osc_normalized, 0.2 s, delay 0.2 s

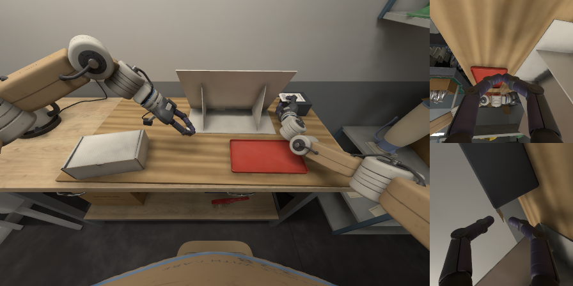R 721 -339 91, 97 -21 -11, 2 50 -87, 26, tips 0 -22 146, 0 21 147. L 473 82 132, 10 -59 -80, 99 17 0, 0, tips 0 9 145, 0 -5 146. Base. Head 0 48. Camera 100 0 483, 66 0 -75, 0 -100 0

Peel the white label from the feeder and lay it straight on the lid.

[0.032, -0.009, -0.003, 0.000, 0.000, 0.000, 0.59, 0.000, 0.000, 0.000, 0.000, 0.000, 0.000, 0.001, 0.002, 0.000, 0.000, 0.000, 0.000, 1.00, 0.000, 0.000, 0.000, 0.000, 0.000, 0.000, 0.000, 0.000, 0.000, 0.000, 0.000]
